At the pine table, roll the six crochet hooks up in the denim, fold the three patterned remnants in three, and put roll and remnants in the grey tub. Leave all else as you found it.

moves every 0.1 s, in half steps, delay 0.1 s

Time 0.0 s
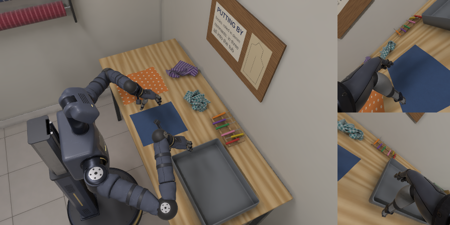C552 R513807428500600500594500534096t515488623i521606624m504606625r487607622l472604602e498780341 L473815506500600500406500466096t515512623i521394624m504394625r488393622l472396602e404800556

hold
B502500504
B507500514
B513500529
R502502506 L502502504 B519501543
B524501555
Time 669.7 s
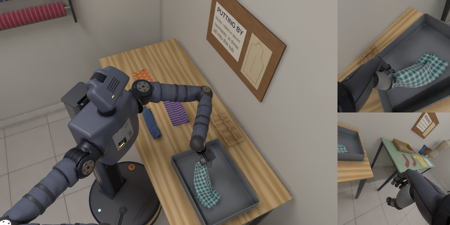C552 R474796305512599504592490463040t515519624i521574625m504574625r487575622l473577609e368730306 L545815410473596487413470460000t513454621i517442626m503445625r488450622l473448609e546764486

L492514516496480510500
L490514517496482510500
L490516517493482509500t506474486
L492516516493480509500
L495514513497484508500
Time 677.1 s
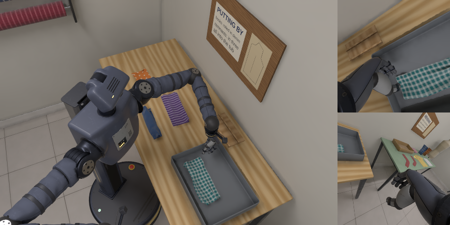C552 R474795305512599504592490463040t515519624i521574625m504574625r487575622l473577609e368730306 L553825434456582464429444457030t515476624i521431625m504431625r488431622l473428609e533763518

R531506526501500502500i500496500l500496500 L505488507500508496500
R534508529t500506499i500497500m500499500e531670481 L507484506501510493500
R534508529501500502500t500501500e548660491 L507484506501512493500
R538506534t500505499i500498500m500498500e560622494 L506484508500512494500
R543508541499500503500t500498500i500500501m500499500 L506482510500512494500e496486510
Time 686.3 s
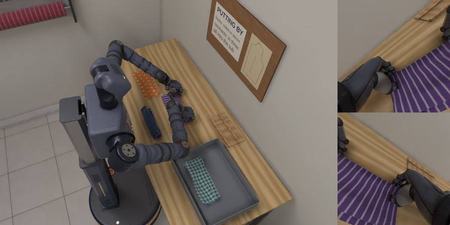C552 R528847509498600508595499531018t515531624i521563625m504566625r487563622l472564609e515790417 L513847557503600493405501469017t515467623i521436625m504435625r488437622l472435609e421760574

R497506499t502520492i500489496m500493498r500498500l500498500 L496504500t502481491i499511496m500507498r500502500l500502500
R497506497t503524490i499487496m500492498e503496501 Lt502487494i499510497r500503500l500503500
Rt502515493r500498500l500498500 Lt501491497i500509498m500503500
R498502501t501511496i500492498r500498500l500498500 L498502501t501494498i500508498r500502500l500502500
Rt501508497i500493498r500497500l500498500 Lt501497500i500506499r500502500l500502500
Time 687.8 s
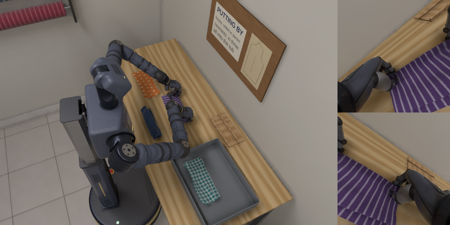C552 R528847509499600508595499531003t516541623i521558626m504559625r487555622l472557609e515789417 L513847557504600493405501469002t516459623i521442625m504442625r488445622l472444609e421760574

Rm500499500l500499500
Ri500499500l500498500
Rm500499500r500499500
Rt499499500i500498499m500498500 Lt500501500i500502500m501500500
Rt501509496i500492497m500496498 Lt501491497i500507498m500503499
Rt502521490i499486494m500493497r501499500 Lt502480491i500513495m500506497
Rt503528485i499482492m500491496 Lt503473486i499516493m500508496
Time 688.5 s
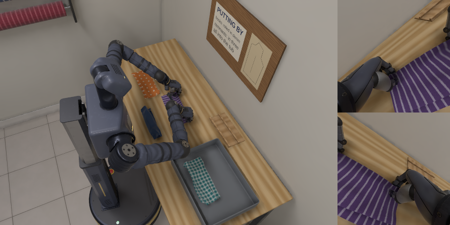C552 R528847509499600508595499531000t516541623i521557625m504557625r487553622l472554609e515789417 L513847557504600493405501469001t516459622i521443625m504443624r488446622l472444609e421760574

Lt503474486
Rt503528485 Lm501505498l500501500
Li499517493r500501500
Lt504475487
Rr500499500l500499500 Li500518493
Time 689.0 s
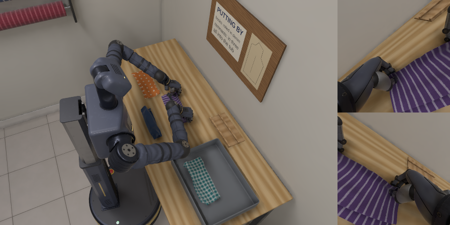C552 R528847509499600508595499531000t517543622i524556625m503556624r488552622l472554609e515789417 L513847557504600493405501469000t515456621i520442625m504446623r488447622l472445609e421760574

Rm501493497
Rt502527486 Lt504474487m500506498l500501500
Lt503474486r500501500
Ri495482492 Li498519492
R501502502t502527485i495481492m501494497l501499500 L500504500t503474486m500507497r500501500l501501500
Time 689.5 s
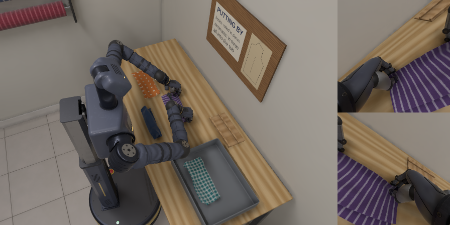C552 R527847509499600508595499531000t518544622i524557625m504553623r488551622l472553609e515789417 L513847557504600493405501469000t516455622i521442625m504446624r488448622l472446609e421760574

R502500499499500503500 L500500500499500503500
R500494500 L499496498i501520492
R500488500499500503500r500499500 L499492498499500503500
R497484499498500505500 L497486499498500505500r500501500
R497482497 L497480499498500505500t504474486l500501500
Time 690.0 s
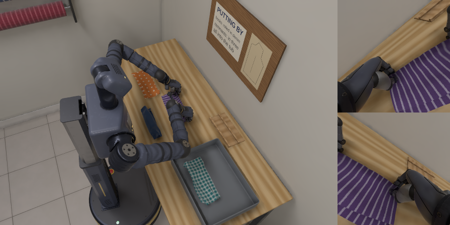C552 R527846509496600507595501531000t517545622i517558626m504552623r488550622l473552609e516789417 L512846556502600492405499469000t515455622i518442625m503446624r488448622l473447609e420759574

R497480497498500505500 L497478499500500504500
R495476498498500505500 L495478498500500504500
R495474498498500505500 L492474497498500505500i502521492
R493474499498500505500 L492474497498500505500
R495478498 L495476498498500505500t503475486m501507497
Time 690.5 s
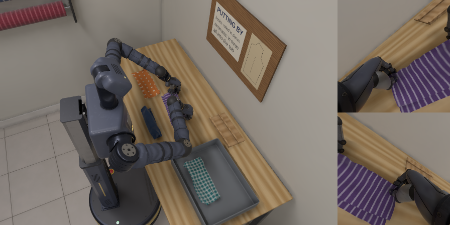C552 R526839508492600506595506531000t517545622i517558626m504552623r488550622l473552609e517787417 L511839556497599490405494469000t517453621i526445625m503446624r488449622l473448609e419757574

R495484498499500503500 L495482498t502475486i492516493m501508497r500501500l500501500
R497492497 Li491514493
hold
Li493516492
Li494518492
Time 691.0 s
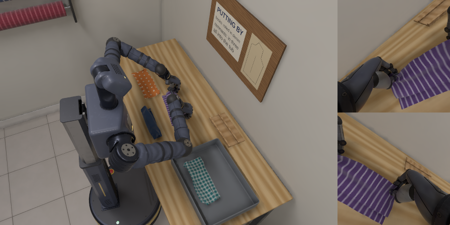C552 R525837508490599505595508531000t517545622i517558626m504552623r488550622l473552609e518786417 L510836556495599490405492469000t515449620i522444625m503445625r488450622l473449609e418755574

R500500500 Lt504478487
Li501521491r500501500
hold
Lt506476486m502512494
Ll500501500
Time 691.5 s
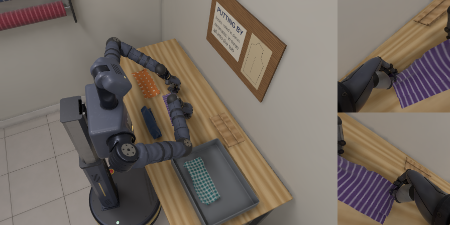C552 R525837508490599505595508531000t517545622i517558626m504552623r488550622l473552609e518786417 L510837556495599490405492469000t515451621i526447625m503445626r488451622l473449609e418755574

Li493516492
hold
Li496517492
Li500519491
Lm503514493
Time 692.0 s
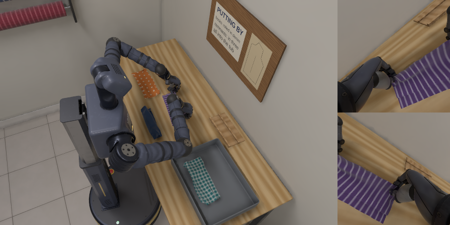C552 R525837508490599505595508531000t517545622i517558626m504552623r488550622l473552609e518786417 L510837555495599490405492469000t510450620i517445625m502441627r488451622l473449609e418755574

hold
Li497517492
hold
hold
hold
hold
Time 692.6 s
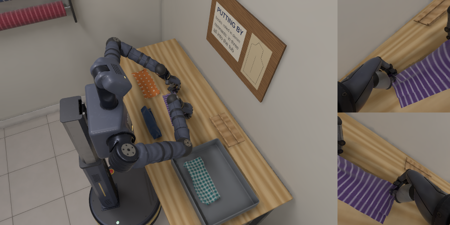C552 R525837508490599505595508531000t517545622i517558626m504552623r488550622l473552609e518786417 L510837556495599490405492469000t512450620i523447625m504441627r488451622l473449609e418755574

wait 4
R500498500500500504500 L503500501497500508500t506479489i497514493m500513493r500499500l500499500
R502496499498500510500 L503502501494500518500t505491496i497507496m500509495r500496500l499496500
R503494501495500515500e504488505 L507502501494500522500t503515503i498492500m500496498r500485500l499489501
R503494501494500518500e509476507 L508502503493500525500t503528504i499482501m501488498r500482500l500480501
R503492501494500518500e511470511 L510502502491500525500t504531504i498481501m501487498l500484500
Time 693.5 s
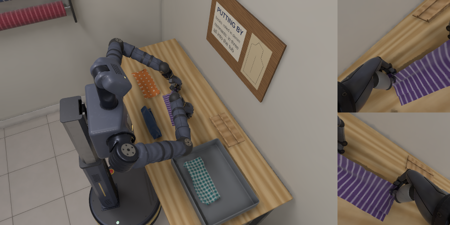C552 R525836508482598503594517530000t517545622i517558626m504552623r488550622l473552609e518785418 L510837556482597486407479470000t513456622i522443625m504439626r487441622l472441610e421757574

R502492499494500518500e508478508 L510502502491500525500t501518501i499488500m500491500r500490500l501491499
R502494499494500518500e504484509 L510500502492500523500t500505500i499497500m500497500l501495499
R502496499494500518500 L510500502493500520500t500499500
R501494502495500515500e503482507 L507500501496500517500i500501500m500501500l500498500
R500494500496500510500 L504500500497500514500
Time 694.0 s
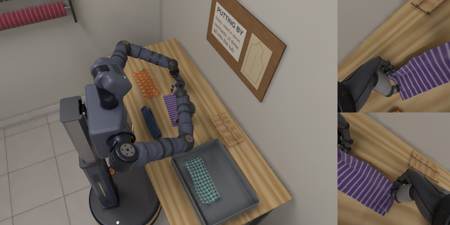C552 R525834508466594497590533529000t517545622i517558626m504552623r488550622l473552609e520779420 L512837557462590479414457472036t515479624i521428625m504428625r487428622l473426609e432760574

R500496500498500505500 L503500501498500510500
Ri503478491
hold
hold
Rm500495498
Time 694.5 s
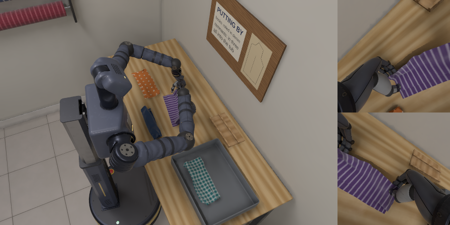C552 R525834508463593496588537528000t519545622i519558626m504551623r488550622l473552609e520777421 L512837557457587477417452473034t515478624i521429625m504429625r487428622l473426609e436762573

Rt501526486
hold
Rt501527486
Rl500499500
Rr500499500
Ri500477490
Rt500526485 Lt500503500i500496500m500496500r500496500l500496500
L504500500t500505500i500495500m500495500r500495500l500495500
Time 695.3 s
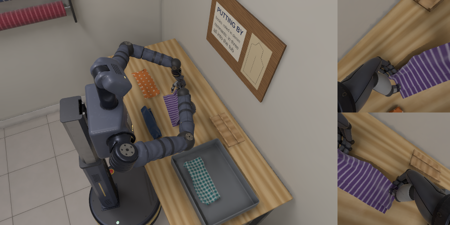C552 R524834508463593496588537528000t518546622i518559626m504549623r488549622l473551609e520777421 L512837557457587477417452473035t515478624i521428625m504429625r487428622l473426609e436762573

L509502501
L513506501t500502500e514498498
L512512504
L508518503
L503522501
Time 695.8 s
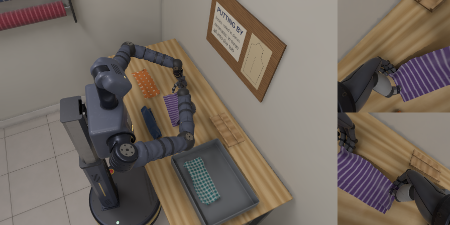C552 R525834508463593496588537528000t518546622i517559626m504549622r488549622l473551609e520777421 L515839557457587477417452473044t515483624i521424625m504424625r487423622l472421609e438762573

L497520499
L494516496
L491512495
L488506496
L485500495
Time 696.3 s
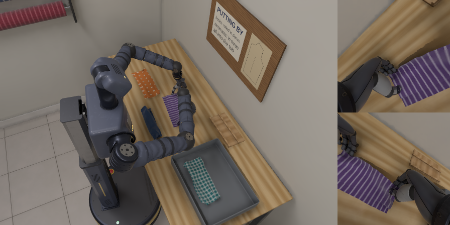C552 R525834508463593496588537528000t518546622i517559626m504549622r488549622l473551609e520777421 L514844557457587477417452473044t515483624i521424625m504424625r487423622l472421609e439763572

L485500495
L487500495
L491500495
L495500498
hold
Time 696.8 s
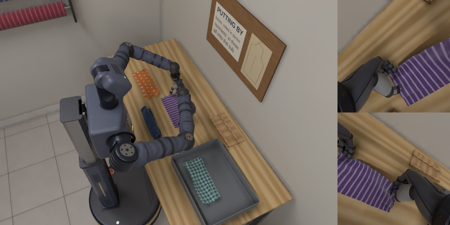C552 R525834508463593496588537528000t518546622i517559626m504549622r488549622l473551609e520777421 L511844556457588477417452473044t515483624i521424625m504424625r487423622l472421609e436763573

hold
L500496500
L503494501
L504488500
L504482500t500495500i500504500m500504500r500505500l500505500
L503472507502500495500i500505500r500506500
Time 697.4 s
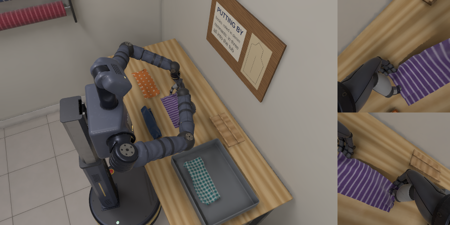C552 R524834508463593496588537528000t518546622i517559626m504549622r488549622l473551609e520777421 L511842556457587477417452473044t515483624i521424625m504424625r487423622l472421609e436762573

L502464514504500488500t500495500i500505500m500505500r500506500l500505500
L498456522505500485500t500499500i501500500m500500501r500505500l500505500
L495450530505500485500t500492498i500504499m500502499r500504500l500505500
L489448537506500482500t500498500i500502500m500502500r500500499l500501500
L482448540506500482500t500494499i500504499r500502500l500502500
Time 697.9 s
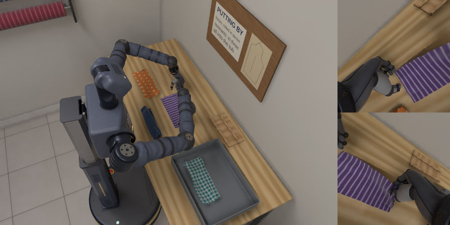C552 R524834508463593496588537528000t518546622i517559626m504549622r488549622l473551609e520777421 L511832561466592480412462471032t515476624i521429625m504428625r487432622l472430609e429758574

L471450545506500484500t500502501i500500501r500498500l500498500
L463450550505498485500t500495499i500502500m500501500
L450452558504498483500t499503501i500499501
L445454560505498485500
L451462553505498487500t500504501i500499500
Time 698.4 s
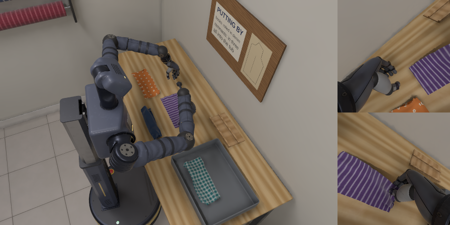C552 R525834508463593496588537528000t518546622i517559626m504549622r488549622l473551609e520777421 L503819574481597485408478469025t515472624i521432625m504431625r487430622l472429609e411749574

L462472540502500490500
L480486519500500496500
L494496507
hold
hold
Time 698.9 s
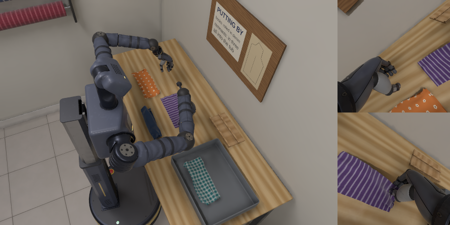C552 R524834508463593496588537528000t518546622i517559626m504549622r488549622l473551609e520777421 L495813583489599487407485468029t515475625i521431625m504431625r487430622l472428609e400743571

R498490501
R494478502501498497500e506484500
R492464506502498495500
R490456506502498495500
R489452509502498495500e509466507
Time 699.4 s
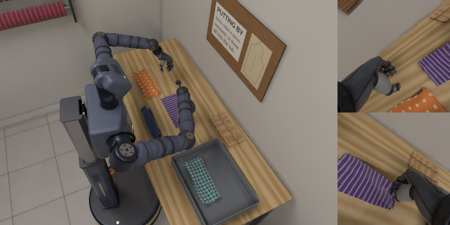C552 R524829509464593497589535529000t518546622i517559626m504549622r488549622l473551609e521775421 L495813583489599487407485468029t515476625i521431625m504431625r487430622l472428609e401743571

R487452510501498493500e510454509
R487452510501498493500e508458508
R487452510503496492500
R488454512503496492500
R488452514503496492500
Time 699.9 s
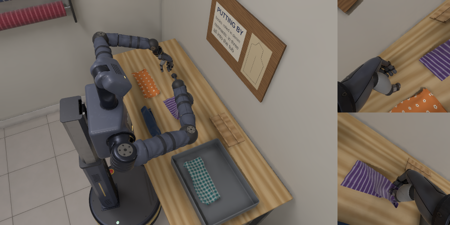C552 R520815512472596498590527533000t518546622i517559626m504549622r488549622l473551609e523764424 L495813583489599487407485468029t515476625i521431625m504431625r487430622l472428609e401744571

R488452514503494492500e502460510
R486454514503494492500e502450510
R486454514503494492500e499454513
R488454512503494492500
R489452509503494492500
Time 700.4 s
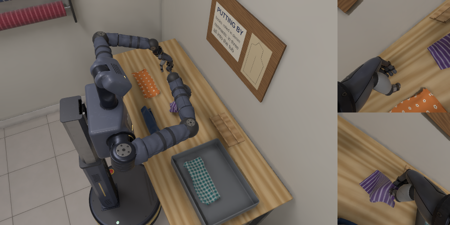C552 R517803516479598500590519538000t518546622i517559626m504549622r488549622l473551609e523753427 L495813583489599487407485468029t515476625i521431625m504431625r487430622l472428609e401744571

R488452507503492492500e500458504
R489452505504490494500e501448502
R493450503504488494500e502452495
R492450501504484494500e503456492
R491452499504484494500e502448488
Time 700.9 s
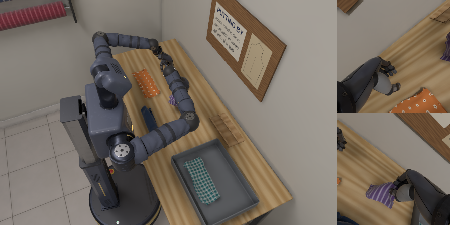C552 R515791518485599501588513546000t518546622i517559626m504549622r488549622l473551609e523744427 L495813583489599487407485468029t515476625i521431625m504431625r487430622l472428609e401743571

R494450500504486494500e502454488
R493454499504486494500e500458489
R493460499504488494500e499458487
R495472498503492497500e498468490
R497484499
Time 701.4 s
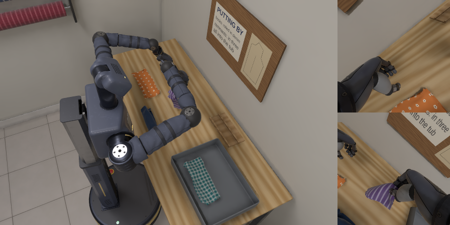C552 R513778518491600503582505557000t518546622i517559626m504549622r488549622l473551609e523731424 L495813583489599487407485468029t515476625i521431625m504431625r487430622l472428609e401743571

R502494499500498500500
hold
hold
hold
hold
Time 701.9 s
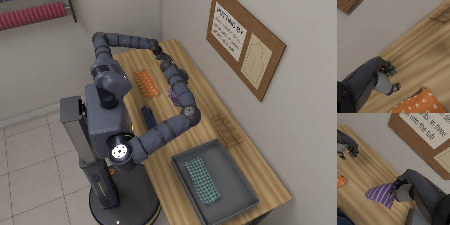C552 R513776518491600503580505559000t518546622i517559626m504549622r488549622l473551609e523729424 L495813583489599487407485468029t515476625i521431625m504431625r487430622l472428609e401744571

hold
hold
hold
hold
hold
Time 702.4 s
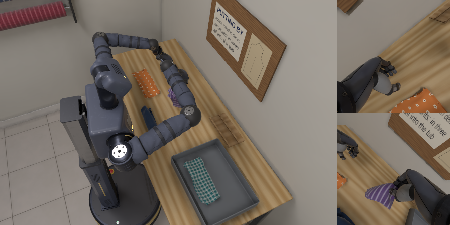C552 R513776518491600503581505559000t518546622i517559626m504549622r488549622l473551609e523729424 L495813583489599487407485468029t515476625i521431625m504431625r487430622l472428609e401744571

hold
hold
hold
hold
hold
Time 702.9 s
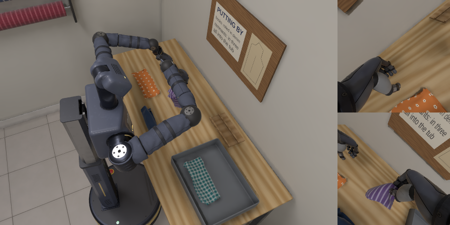C552 R513776518491600503581505559000t518546622i517559626m504549622r488549622l473551609e523729424 L495813583489599487407485468029t515476625i521431625m504431625r487430622l472428609e401744571

hold
hold
hold
hold
hold
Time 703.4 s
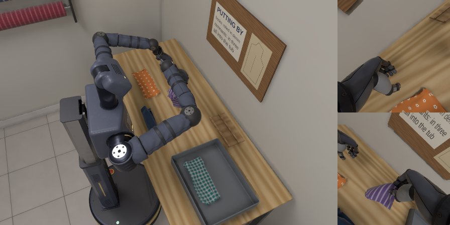C552 R513776518491600503581505559000t518546622i517559626m504549622r488549622l473551609e523729424 L495813583489599487407485468029t515476625i521431625m504431625r487430622l472428609e401744571

hold
hold
hold
hold
hold
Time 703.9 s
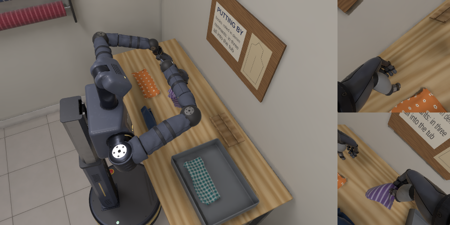C552 R513776518491600503581505559000t518546622i517559626m504549622r488549622l473551609e523729424 L495813583489599487407485468029t515476625i521431625m504431625r487430622l472428609e401744571

R501488491500498500500
R501478482500496500500
R504466468502492499500e509462464
R506458456502490499500e509450453
R508454451499490498500e511460448
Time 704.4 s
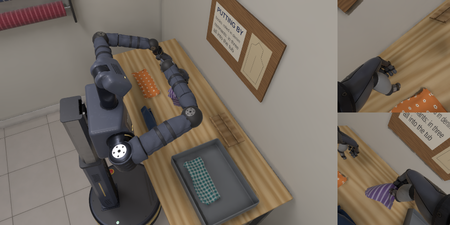C552 R513772514491600504579505562000t518546622i517559626m504549622r488549622l473551609e524726419 L495813583489599487407485468029t515476625i521431625m504431625r487430622l472428609e401744571

R505460450500488500500
R507468449500488500500
R509474449500490500500
R509482444500490500500
R509488440500490500500
